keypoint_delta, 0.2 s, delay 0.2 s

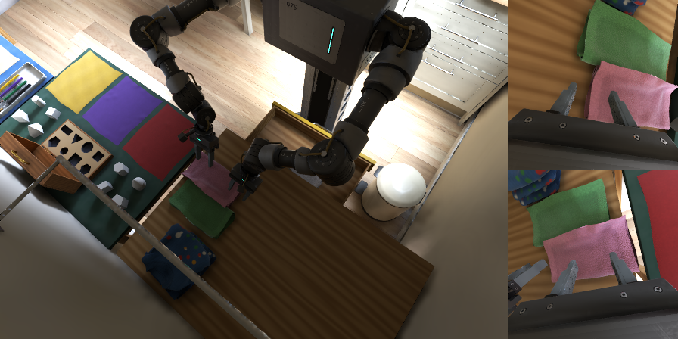R -278 1071 476, -14 86 -48, -78 20 59, 58. L -150 1106 352, -41 87 -28, -78 -18 60, 58. Base. Camera 1949, -7 93 37, 100 8 0

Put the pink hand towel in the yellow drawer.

R500500500 L493500499499499500499500499 B500500500
